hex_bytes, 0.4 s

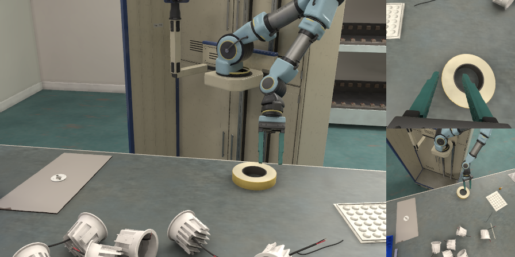R 241 545 1120, -8 79 -61, -99 0 13, 48. Camera 1370, 0 37 93, 100 0 0

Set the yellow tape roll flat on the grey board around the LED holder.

7D57FC8837FF80080165E
